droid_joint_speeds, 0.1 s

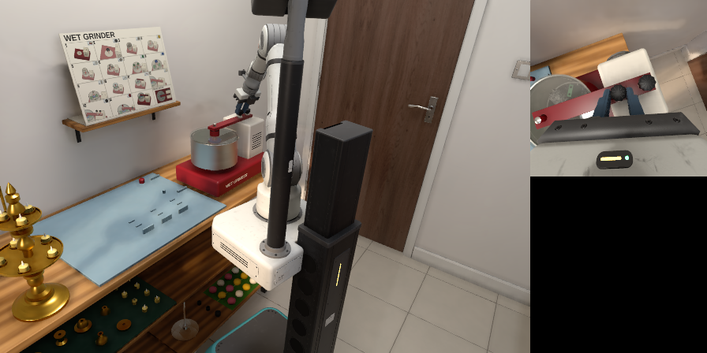R joints 34 25 98 23 36 -47, 604 -302 1074, 46 -3 -89, -6 -100 0, 28. Torso joints 522. Base. Camera -656 809 1611, 62 -64 -46, -69 -72 6

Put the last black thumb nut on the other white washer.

[0.00, -0.01, 0.01, 0.01, 0.00, -0.01, 0.61, 0.000, 0.000, 0.000, 0.00]
